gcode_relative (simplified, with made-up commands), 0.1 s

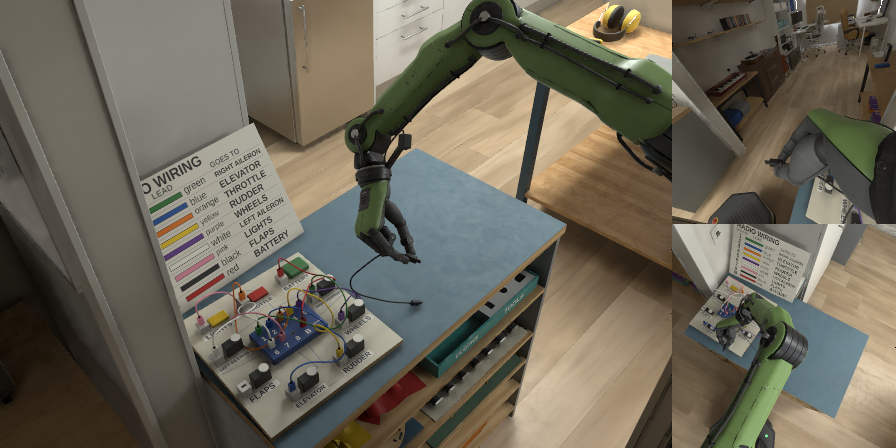R 389 -384 1164, -42 54 -73, 87 48 -14, 0, tips 15 38 124, 16 56 125, 6 45 63, -10 43 56. Base. Camera 785 322 1941, -27 -71 -66, -92 39 -4

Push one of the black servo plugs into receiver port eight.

G91 G1 X-0.9 Y0.2 Z3.7 A-0.6 B-0.1 C-0.3 S0.0
